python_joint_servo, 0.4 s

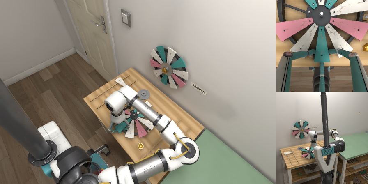R joints 101 29 -80 125 -84 99 39, 359 -22 25, -5 -2 -100, -54 -84 4, 46, tips 0 -30 199, 26 14 199, -25 14 199. Torso joints 184. Camera 223 -313 867, 40 39 -83, 71 -71 1
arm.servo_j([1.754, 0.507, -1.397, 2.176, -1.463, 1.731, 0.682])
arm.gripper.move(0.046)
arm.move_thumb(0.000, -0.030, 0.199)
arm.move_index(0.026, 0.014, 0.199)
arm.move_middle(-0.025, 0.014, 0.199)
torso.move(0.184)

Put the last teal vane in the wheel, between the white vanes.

arm.gripper.move(0.052)
arm.move_thumb(0.000, -0.033, 0.199)
arm.move_index(0.029, 0.016, 0.200)
arm.move_middle(-0.028, 0.016, 0.199)
